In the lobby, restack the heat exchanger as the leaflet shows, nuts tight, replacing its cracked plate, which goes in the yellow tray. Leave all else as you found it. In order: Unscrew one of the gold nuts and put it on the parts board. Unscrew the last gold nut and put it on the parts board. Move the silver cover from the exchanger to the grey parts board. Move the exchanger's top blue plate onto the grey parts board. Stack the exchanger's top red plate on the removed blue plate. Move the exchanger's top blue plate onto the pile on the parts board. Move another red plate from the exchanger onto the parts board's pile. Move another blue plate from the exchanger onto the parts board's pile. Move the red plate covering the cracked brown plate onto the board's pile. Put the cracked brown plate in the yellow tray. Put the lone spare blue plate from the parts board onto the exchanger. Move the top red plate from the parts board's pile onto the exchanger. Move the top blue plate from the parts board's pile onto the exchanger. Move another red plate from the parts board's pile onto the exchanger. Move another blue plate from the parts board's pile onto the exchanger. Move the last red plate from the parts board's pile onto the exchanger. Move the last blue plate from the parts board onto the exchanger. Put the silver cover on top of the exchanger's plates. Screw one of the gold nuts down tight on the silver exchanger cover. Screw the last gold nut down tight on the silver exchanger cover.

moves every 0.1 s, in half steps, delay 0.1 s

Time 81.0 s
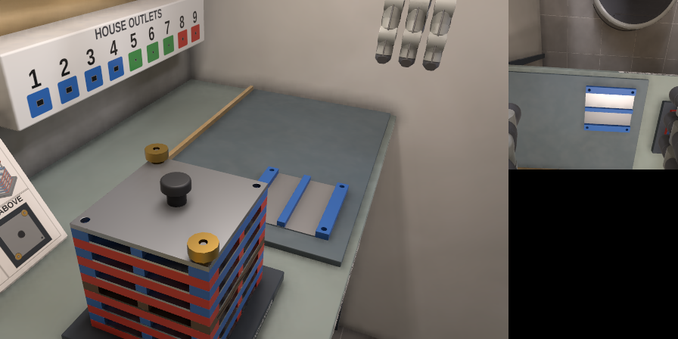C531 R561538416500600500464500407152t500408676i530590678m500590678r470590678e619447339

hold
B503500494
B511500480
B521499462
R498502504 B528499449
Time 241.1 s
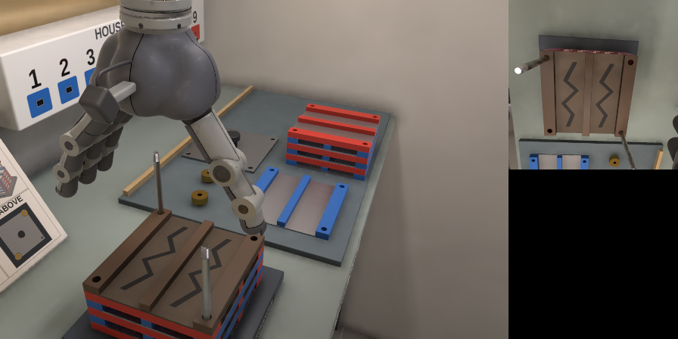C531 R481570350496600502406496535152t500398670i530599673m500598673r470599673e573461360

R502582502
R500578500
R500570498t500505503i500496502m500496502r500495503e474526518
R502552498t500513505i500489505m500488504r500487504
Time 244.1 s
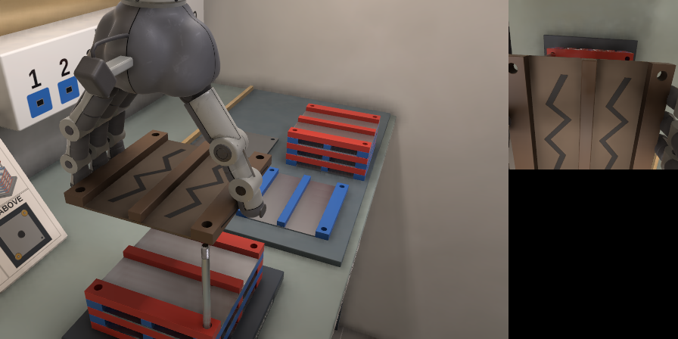C531 R481561350498600501406497535152t500401672i530581678m500580678r470580678e575459359

R514498523
R527496540
R535496555e533490517
R544494572
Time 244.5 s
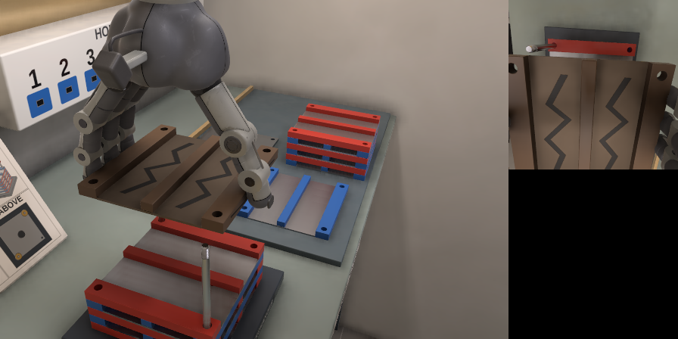C531 R484561355498600501406497535152t500401672i530580678m500580678r470580678e578458360

R551494585
R555494587
R555494587500500498500
R555494589t500538511m500476503r500475503
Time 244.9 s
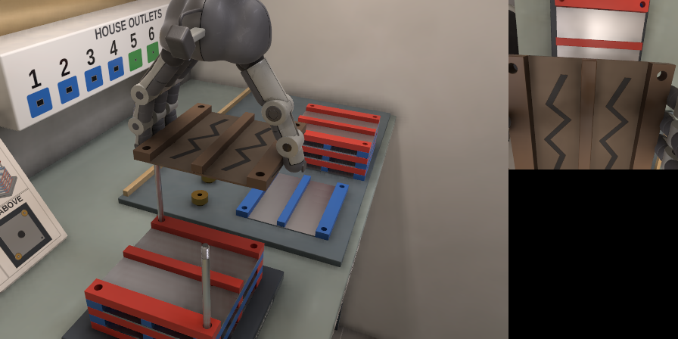C531 R496560375497600501406497534152t500401672i530580678m500580678r470580678e590454363

R555494589
R555496589
R555498589
R555504587
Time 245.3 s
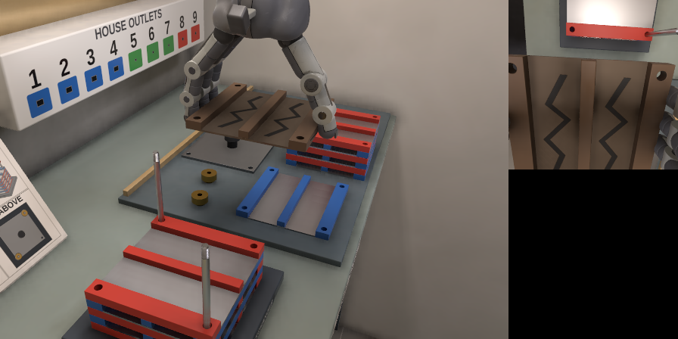C531 R506559393498600501406497534152t500401672i530580678m500580678r470580678e595453364

R553512587e522504526
R553522585e519508534
R551528585
R551534583
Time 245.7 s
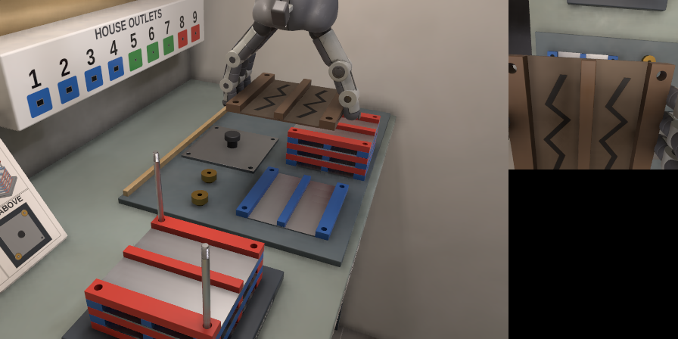C531 R518561412498600501406498534152t500401672i530580678m500580678r470580678e600453370

R551538581
R549538581
R549540581t500537512
R549540581
